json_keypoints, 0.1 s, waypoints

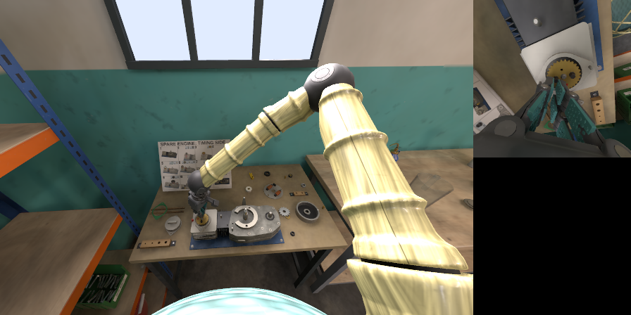R 576 136 930, 14 17 -98, -78 62 0, 7. Camera 137 -6 1576, 79 -6 -61, -7 -100 0
{"arm": {"points": [559.6, 116.1, 1046.7, 586.5, 127.9, 929.6, 565.3, 144.6, 929.5]}}

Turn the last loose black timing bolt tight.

{"arm": {"points": [559.7, 116.4, 1047.4, 583.1, 130.5, 930.1, 567.3, 142.7, 930.1]}}
